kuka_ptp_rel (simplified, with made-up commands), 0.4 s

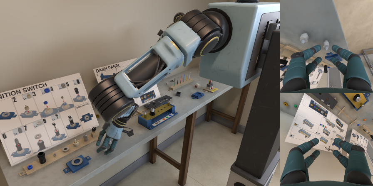R joints 34 23 -22 111 41 -97 -88, 542 -129 1161, 45 31 -84, -57 82 0, 37, tips 19 -26 131, 19 27 131, -19 26 131, -19 -26 131. L joints 30 56 -78 101 17 -76 36, 389 356 857, 26 46 -85, -87 49 0, 26, tips 19 21 131, 19 -21 131, -19 -21 131, -19 21 131. Torso joints 877. Base. Camera -215 706 1454, 65 -62 -44, -68 -73 1

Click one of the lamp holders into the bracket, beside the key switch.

R: GRIP(37.0)
L: GRIP(10.9)
L: SET_thumb({thumb_x 0.0, thumb_y -6.6, thumb_z 0.0})
L: SET_index({index_x 0.0, index_y 5.0, index_z 0.0})
L: SET_middle({middle_x 0.0, middle_y 6.1, middle_z 0.0})
L: SET_ring({ring_x 0.0, ring_y -5.0, ring_z 0.0})
